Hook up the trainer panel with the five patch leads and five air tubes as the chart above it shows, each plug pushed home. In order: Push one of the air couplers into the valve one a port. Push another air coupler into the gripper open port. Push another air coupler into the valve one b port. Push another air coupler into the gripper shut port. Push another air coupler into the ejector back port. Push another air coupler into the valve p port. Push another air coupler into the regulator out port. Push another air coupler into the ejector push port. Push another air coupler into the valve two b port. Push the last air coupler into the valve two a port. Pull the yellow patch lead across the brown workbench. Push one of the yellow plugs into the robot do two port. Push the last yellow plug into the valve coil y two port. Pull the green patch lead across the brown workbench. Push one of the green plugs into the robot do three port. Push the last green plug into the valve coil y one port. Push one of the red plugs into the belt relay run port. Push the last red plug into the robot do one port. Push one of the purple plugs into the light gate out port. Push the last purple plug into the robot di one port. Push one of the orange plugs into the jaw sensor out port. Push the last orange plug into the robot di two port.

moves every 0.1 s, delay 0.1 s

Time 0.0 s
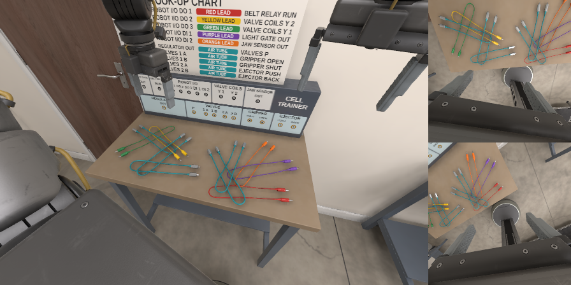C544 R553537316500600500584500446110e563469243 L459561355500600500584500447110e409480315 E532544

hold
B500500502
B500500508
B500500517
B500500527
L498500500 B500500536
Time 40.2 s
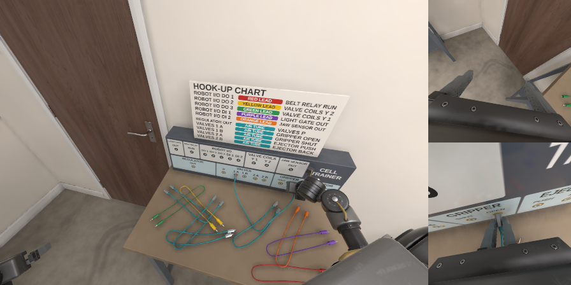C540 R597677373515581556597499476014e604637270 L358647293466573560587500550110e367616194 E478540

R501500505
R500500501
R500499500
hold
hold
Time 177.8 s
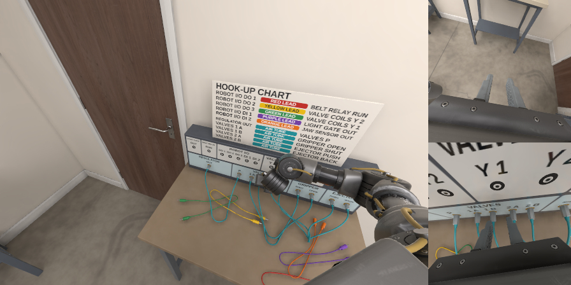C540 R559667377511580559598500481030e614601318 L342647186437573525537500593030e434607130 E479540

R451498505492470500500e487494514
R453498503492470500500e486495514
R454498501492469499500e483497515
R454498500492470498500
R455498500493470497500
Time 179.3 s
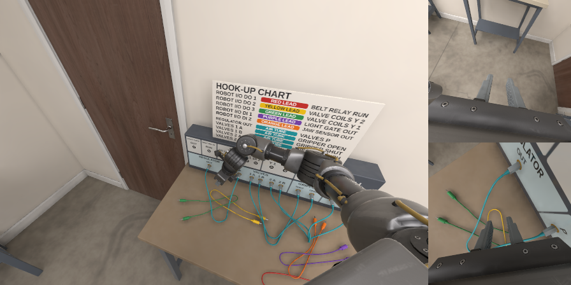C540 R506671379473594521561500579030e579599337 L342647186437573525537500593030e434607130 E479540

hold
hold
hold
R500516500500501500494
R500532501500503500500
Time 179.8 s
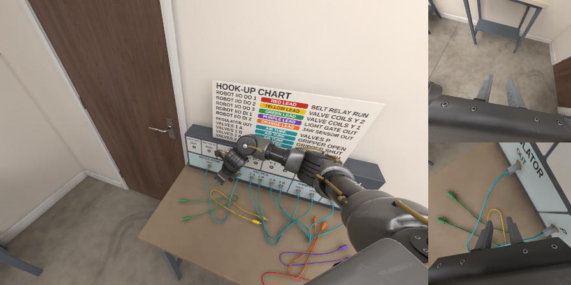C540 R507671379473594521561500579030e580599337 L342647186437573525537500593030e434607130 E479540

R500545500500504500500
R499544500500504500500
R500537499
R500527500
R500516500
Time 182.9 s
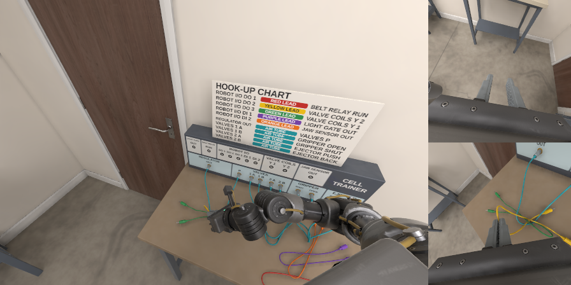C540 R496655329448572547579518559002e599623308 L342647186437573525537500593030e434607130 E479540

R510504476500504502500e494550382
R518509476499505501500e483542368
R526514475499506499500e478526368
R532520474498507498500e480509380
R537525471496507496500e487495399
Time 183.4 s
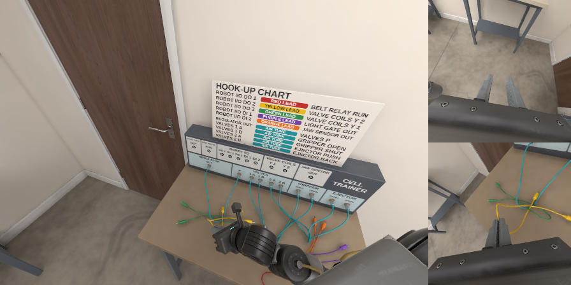C540 R501658316449571548581522553002e598640260 L342647186437573525537500593030e434607130 E479540

R540529470494508494500e491487414
R539529468493507493500e491482427
R539529467493507491500e489480434
R540528467493507490500e487479440
R543525469492507490500e492478451
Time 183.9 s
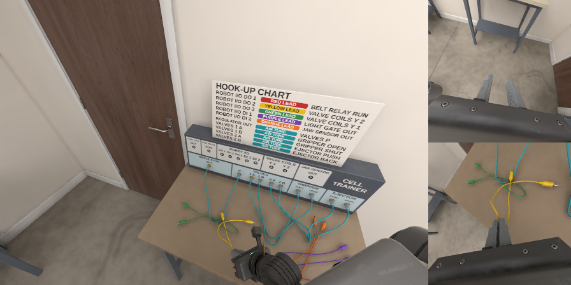C540 R519671301461580546589519542002e595635221 L342647186437573525537500593030e434607130 E479540

R547522473492506489500e500478462
R550518476493506489500e512478475
R552516478493505489500e521478484
R552515479494505490500e530476491
R550514480494504491500e535475497
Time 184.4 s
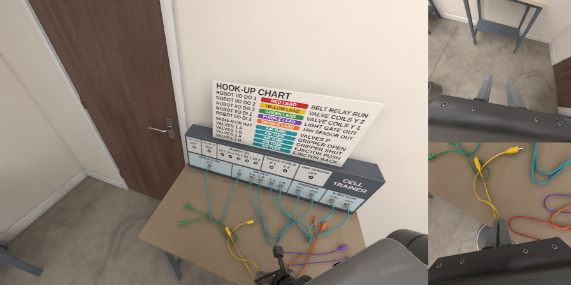C540 R541680288480590539595508531002e599624206 L342647186437573525537500593030e434607130 E479540

R541516483496504493500e535478504
R530518488497503495500e528485508
R517518493e517493509
R507515498499500499500e509499508
R502510499
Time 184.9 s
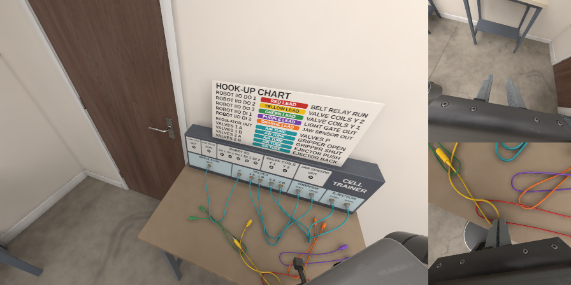C540 R558688281491594534597500526002e612615207 L342647186437573525537500593030e434607130 E479540

hold
hold
hold
hold
hold
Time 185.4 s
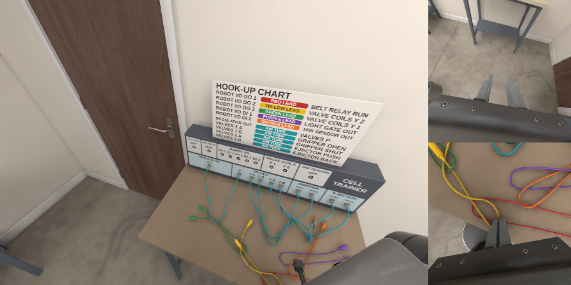C540 R559691280491594533597500526002e614615208 L342647186437573525537500593030e434607130 E479540

hold
hold
hold
R500500500500500500528
hold
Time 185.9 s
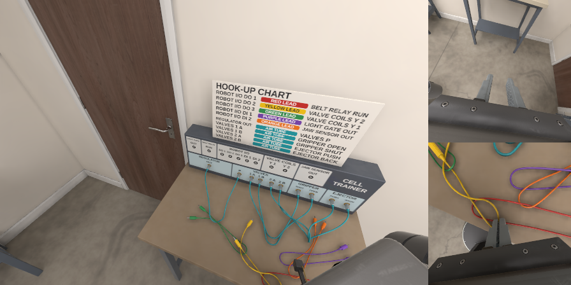C540 R559690280491594533597500526002e614615208 L342647186437573525537500593030e434607130 E479540

hold
hold
hold
hold
R500499500
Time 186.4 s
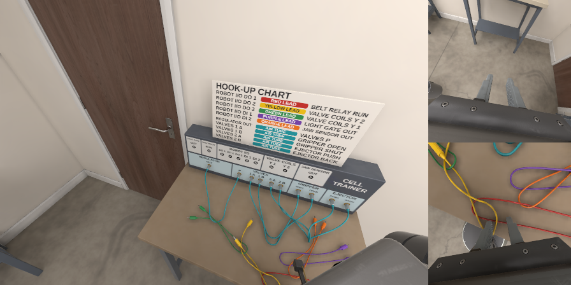C540 R559691280491594533597500526030e614615208 L342647186437573525537500593030e434607130 E479540

R499488500
R496474500
R484467512502497501500
R470471528505493501500
R458479544508489502500
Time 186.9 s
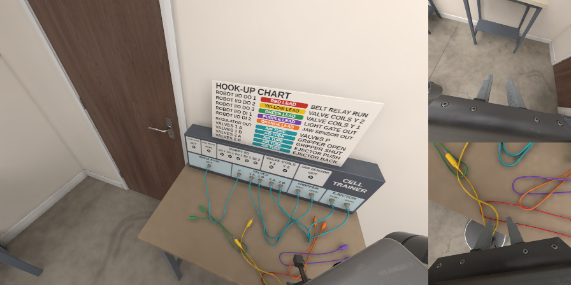C540 R555682283490593535596500528030e609615204 L342647186437573525537500593030e434607130 E479540

R453486551510487503500
R453489554510486504500
R454491552510486505500
R459493547508488505500
R463498541507491505500
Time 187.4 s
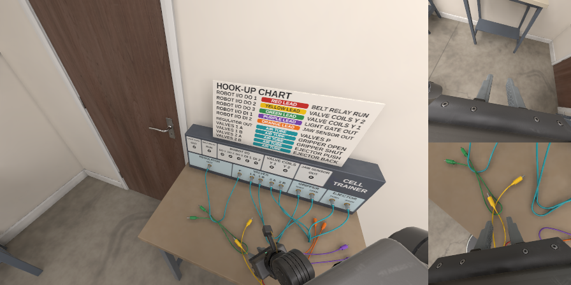C540 R534675306476586545588499548030e596633219 L342647186437573525537500593030e434607130 E479540

R473507529504494503500
R481516517502496502500
R491515505501498501500
R497508500
R500502498
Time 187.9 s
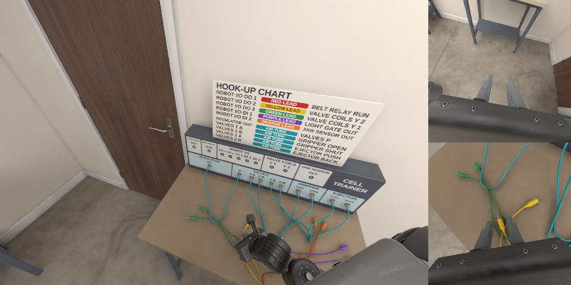C540 R524679317470583548584500554030e606636248 L342647186437573525537500593030e434607130 E479540

hold
hold
R499508502505495504490
R498515504511491508500
R499520503514488511500
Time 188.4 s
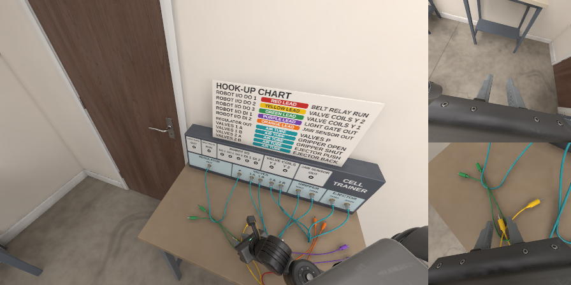C540 R524681317466580550582500557030e607636248 L342647186437573525537500593030e434607130 E479540

R499519501514488511500
R499518500509491508500
R499516500
R499510500
hold
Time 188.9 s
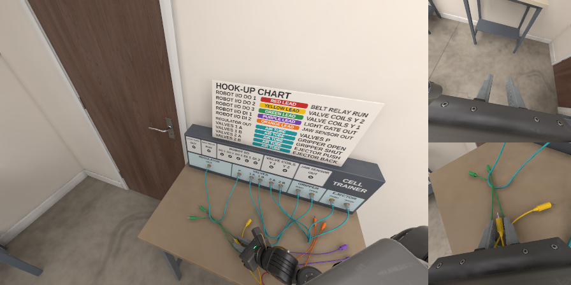C540 R523690318450567555574500568020e613631247 L342647186437573525537500593030e434607130 E479540

R500501500
hold
hold
hold
hold
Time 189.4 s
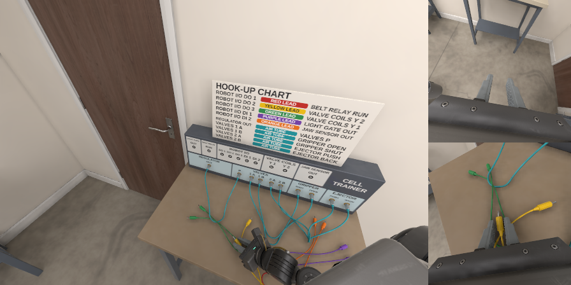C540 R523690318449567555574500568020e613631247 L342647186437573525537500593030e434607130 E479540

hold
hold
R500501500500500500480
hold
hold
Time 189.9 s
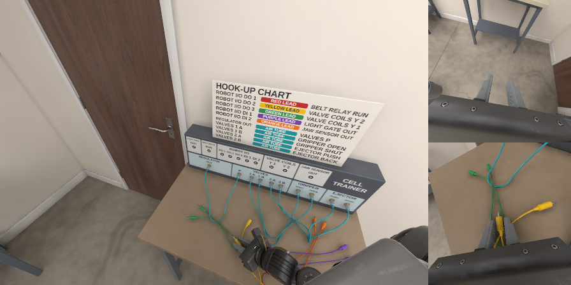C540 R523690318450567555574500568020e613631247 L342647186437573525537500593030e434607130 E479540

hold
hold
hold
hold
Re491503485
Re482507471
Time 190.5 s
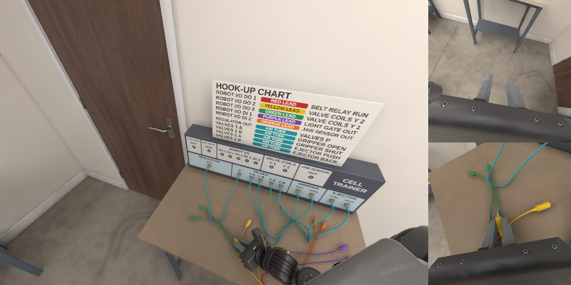C540 R523690318450566555574500568012e613631247 L342647186437573525537500593030e434607130 E479540

Re473510462
Re469510463
Re465510464
Re462509467
Re459509469
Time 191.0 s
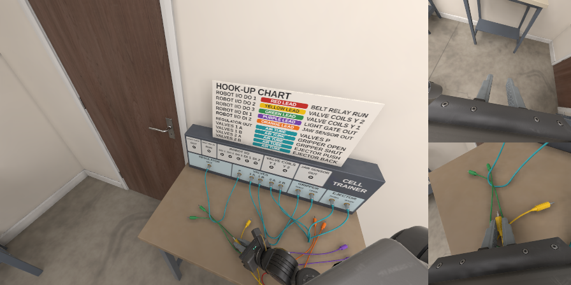C540 R523690318450566555574500568012e601635232 L342647186437573525537500593030e434607130 E479540

Re456508473
R500500501e454507477
R500491503e471504488
R499476506e494502501
R498458510500501500500e509502511
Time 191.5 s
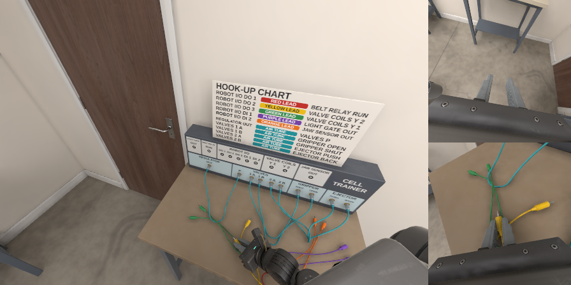C540 R523690318450567555574500568012e582639220 L342647186437573525537500593030e434607130 E479540

R498446513500503500500e514504519
R497440517500505500500e514506529
R496438521500508500500e517508544
R494444530499511500500e514511562
R492455540499514500500e513510583
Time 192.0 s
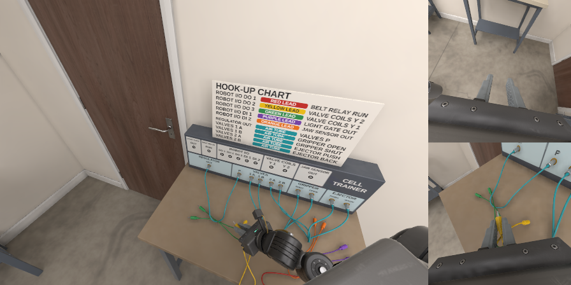C540 R522665325453567558578500563012e588641231 L342647186437573525537500593030e434607130 E479540

R492468544499515500500e507506583
R494481539499513499500e490506557
R496489531499511499500e460511523
R495492526499510499500e435515511
R494492527498513500500e441510532
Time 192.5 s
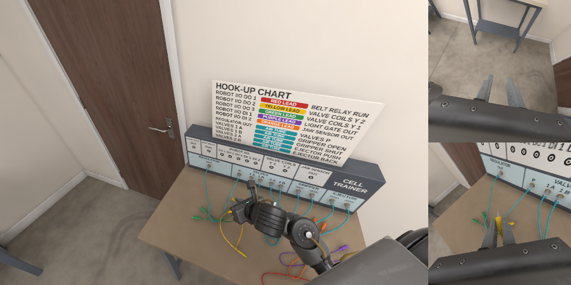C540 R519651342467568565589500545012e585645258 L342647186437573525537500593030e434607129 E479540

R493489538498518499500e458501559
R494488548498523499500e470492570
R494489552497526499500
R494488548497526500500
R493486544498526500500
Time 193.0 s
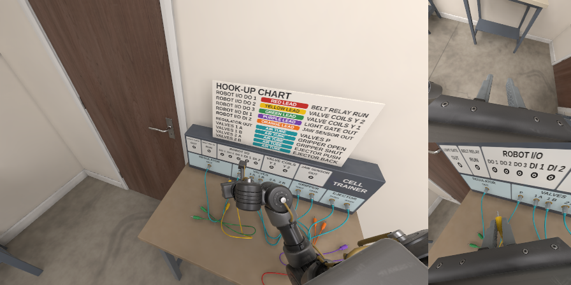C540 R516646360489570570599500516012e564645282 L342647186437573525537500593030e434607130 E479540

R493486544498526500500
R494489547498526500500
R495498546498522500500
R498511541498517500500
R502521530499511501500
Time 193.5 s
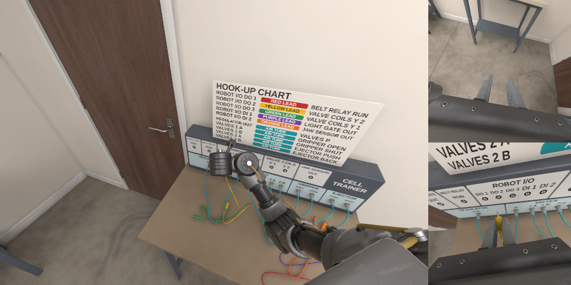C540 R513641383518573566597500474012e554632309 L342647186437573525537500593030e434607130 E479540

R504525520
R504521510500501501500
R502513504
hold
R500501500
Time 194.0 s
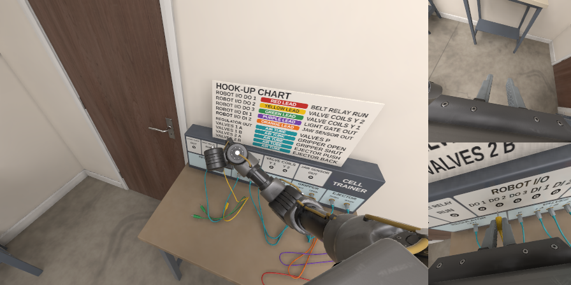C540 R514650392525573564593500464012e559624320 L342647186437573525537500593030e434607130 E479540

hold
hold
R505500502496500502500
R508501504492500503500
R509502506492500503500
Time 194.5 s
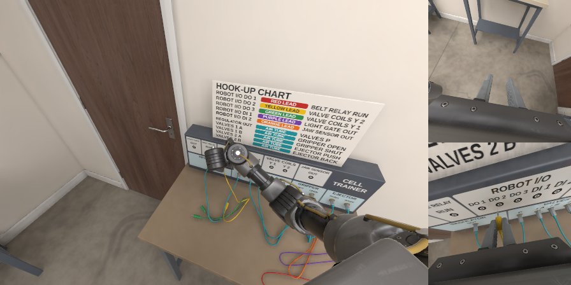C540 R515650392524574563594500465012e559624320 L342647186437573525537500593030e434607130 E479540

R506501507
R505500509
R505499511
hold
R502500504
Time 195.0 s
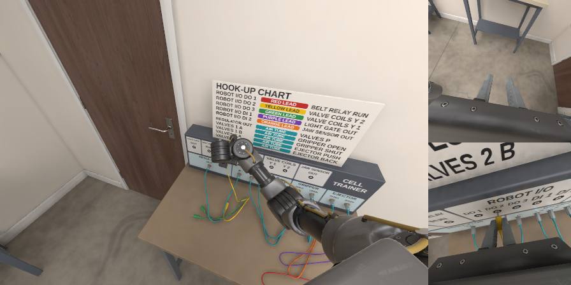C540 R518650396522579557594500465012e558624320 L342647186437573525537500593030e434607130 E479540

hold
hold
hold
R502500505
R504500510
R505500511
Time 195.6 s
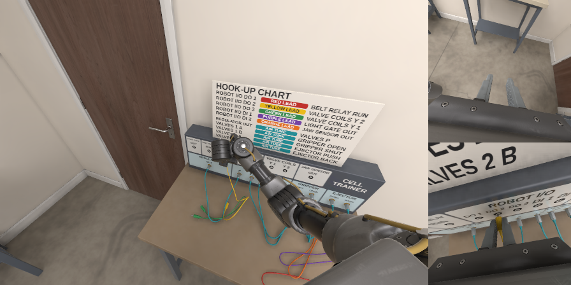C540 R518650397522579557594500465012e558623321 L342647186437573525537500593030e434607130 E479540

R505500511
R504500509
R503500507
R501500504
R500500500
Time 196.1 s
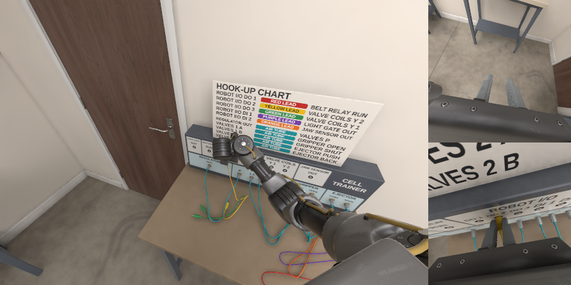C540 R519650400522580557594500465012e559622324 L342648187437573526537500593030e434607131 E479540

R500500499
hold
hold
hold
hold
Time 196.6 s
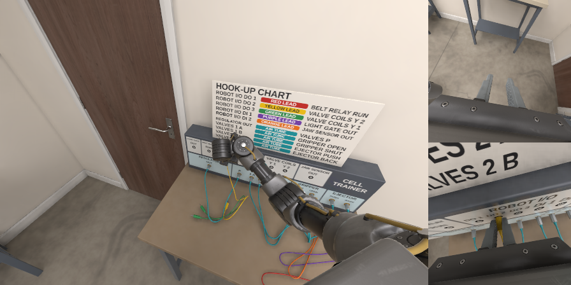C540 R519650399522579557594500465012e559622322 L342647186437573525537500593030e434607130 E479540

R500500499500500500518
hold
hold
hold
hold
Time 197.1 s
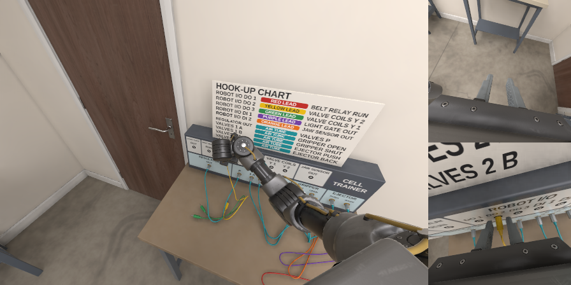C540 R519651398522579557594500465030e559622322 L342647186437573525537500593030e434607130 E479540

hold
R498494498
R496484492500499500500e481508492
R494476486500493500500
R494475481500484500500
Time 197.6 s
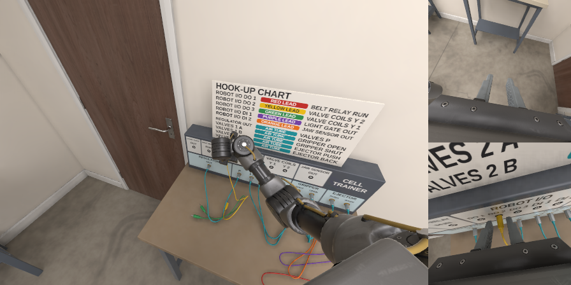C540 R518647397521579558594500466030e556624320 L342647186437573525537500593030e434607130 E479540

R495481474500477500500e478527463
R496490465500476499500
R497497458500478499500
R496500454500483499500
R496502455501488500500
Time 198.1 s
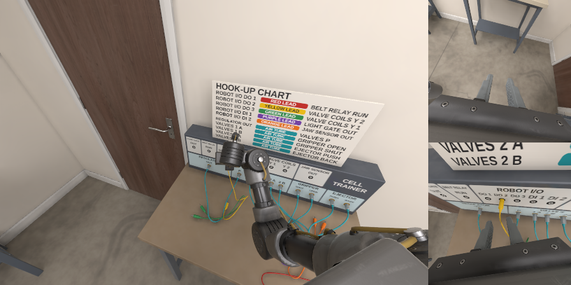C540 R515641382500579561600500500030e543636302 L342647186437573525537500593030e434607130 E479540

R496502459501493500500e487515457
R498502470e496511470
Re499505485
R500500496
R500500500499500499500
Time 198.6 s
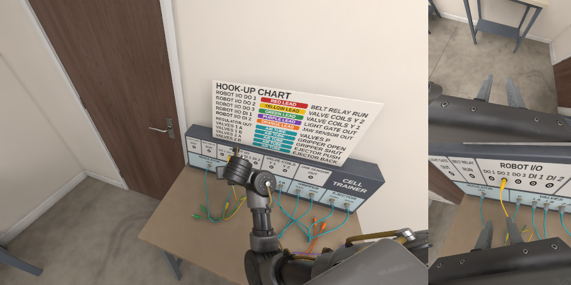C540 R514641368495578562600500508030e536642284 L342647186437573525537500593030e434607130 E479540

hold
R500500500
B500500499
B500500490
B500500473
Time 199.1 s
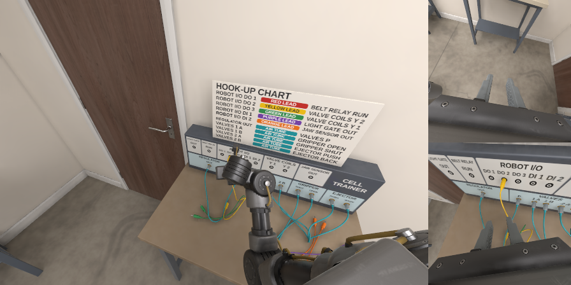C540 R514641368495579561600499508030e535642284 L342647186437573525537500593030e434607130 E479540

L500500502 B500500454
R502501501 B500500441
L500499502 B500500435
R502500500 L500499501 B500500436
B500500446
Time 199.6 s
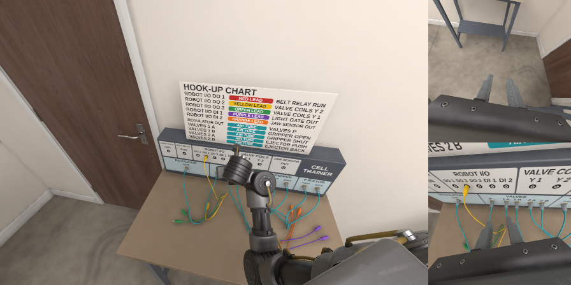C540 R515641368495579561600499508030e534642285 L342647187437573525537500593030e436607129 E479540

B500500461
L500500499 B500500480
R498500499 L500500498
R498500500
R499500500
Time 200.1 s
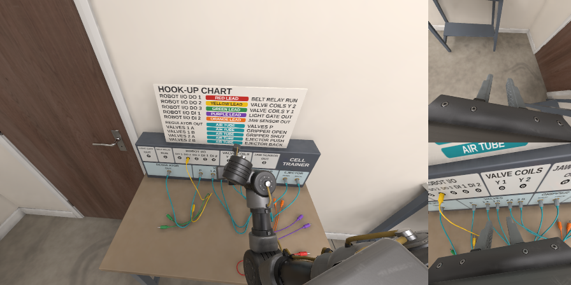C540 R514641368495579561600500509030e535642284 L342647186437573525537500593030e434607130 E479540

hold
L501500500
hold
hold
hold
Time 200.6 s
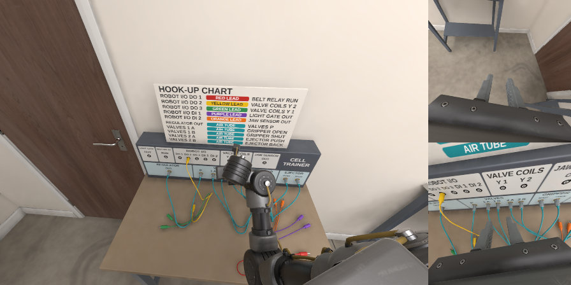C540 R514641368495579561600499508030e535642284 L342647186437573525537500593030e434607130 E479540

R488504497500501500500
R474508493499502500500
R460512489499503500500
R452514488498504500500e509495519
R445517486498506500500
